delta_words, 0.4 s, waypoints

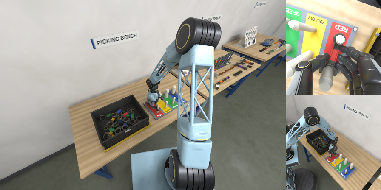R 108 809 627, 10 99 -2, -69 6 -72, 19, tips 0 -23 175, 30 25 177, 0 19 178, -30 15 178. Base. Camera 1670, 0 74 68, 100 0 0

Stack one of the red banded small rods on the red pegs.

R down 42 tipaway 0 close 14t500511496i500494498m500492497r500493497 B500500500
